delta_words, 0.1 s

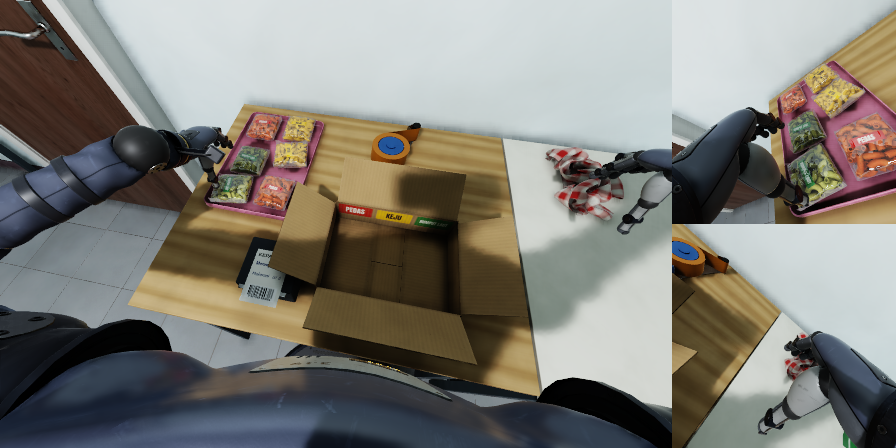R 493 390 276, 0 100 0, 12 0 99, 96, tips 15 -12 123, 21 106 124, 4 106 125, -13 107 122, -28 104 102. L -274 479 442, 2 99 17, -10 17 -98, 96, tips 15 9 124, 21 -102 125, 4 -102 125, -12 -103 122, -28 -100 105. Base. Head 7 60. Camera 608, 0 87 50, 100 0 0

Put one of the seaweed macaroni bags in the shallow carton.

R right 0 L left 2 down 18 away 2 tipnear 4 ccw 1 tipleft 1t500500500i500500500m500500500r500500500l500498499 B500500500
